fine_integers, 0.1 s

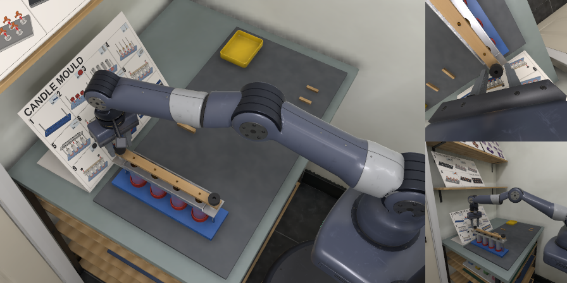R 686 263 161, 1 0 -100, 22 98 0, 39. Base. Camera 102 642 1166, 34 -44 -83, -79 -62 1
68607,26301,16067,3422,31122,-60,3927,0,0,0

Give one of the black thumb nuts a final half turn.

68077,26274,17750,3287,31147,-77,3927,-8,3,3
